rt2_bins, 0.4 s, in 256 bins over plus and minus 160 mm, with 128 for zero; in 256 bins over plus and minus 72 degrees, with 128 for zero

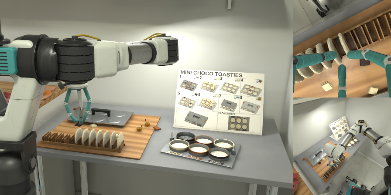R 441 -78 883, -1 -1 -100, 90 44 -1, 22, tips 0 -17 200, 15 9 199, -15 8 200. Base. Camera -795 -474 1421, 94 9 -32, 10 -100 1

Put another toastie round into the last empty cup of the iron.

0 128 130 124 128 128 126 223 128 128 128 128 128 128 128 128 128 128 128 128
